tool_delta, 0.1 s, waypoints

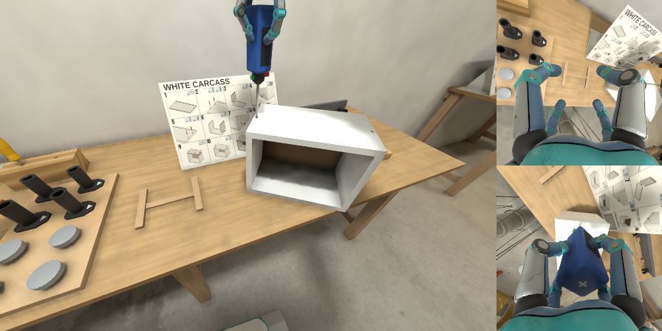R 24 29 417, -3 100 3, 82 1 58, 34, tips 0 -23 121, 27 0 122, 0 25 122, -21 0 121. L -370 40 223, 10 82 57, 12 -57 81, 70, tips 0 41 123, 42 0 123, 0 -42 123, -41 0 123. Base. Head -15 42. Camera 426, 0 67 74, 100 0 0

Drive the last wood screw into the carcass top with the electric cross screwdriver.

R500502514501498502486t500538470i451500454m500452454r545500455 L500501502500500501501t500500500i500500500m500500500r500500500 B499500500 E501500
